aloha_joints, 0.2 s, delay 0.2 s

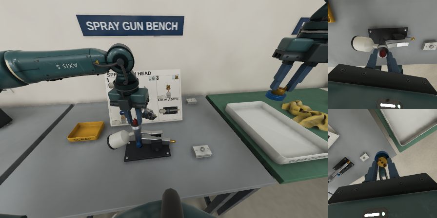R joints 131 56 -104 88 -67 111 -134, 440 -335 316, 0 1 -100, -22 -98 -1, 28. L joints 111 38 -95 110 -72 91 -114, 406 126 186, 0 -1 -100, -8 -100 1, 26. Torso joints 363. Base. Camera 116 5 455, 80 4 -60, 5 -100 0
[1.937, 0.665, -1.660, 1.914, -1.255, 1.597, -1.984, 0.24, 2.281, 0.969, -1.809, 1.529, -1.177, 1.933, -2.333, 0.25, 0.363, 0.000, 0.000, 0.000]

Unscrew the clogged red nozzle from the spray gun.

[1.938, 0.661, -1.662, 1.912, -1.255, 1.601, -1.983, 0.02, 2.282, 0.968, -1.808, 1.529, -1.177, 1.933, -2.332, 0.00, 0.363, 0.000, 0.000, 0.000]
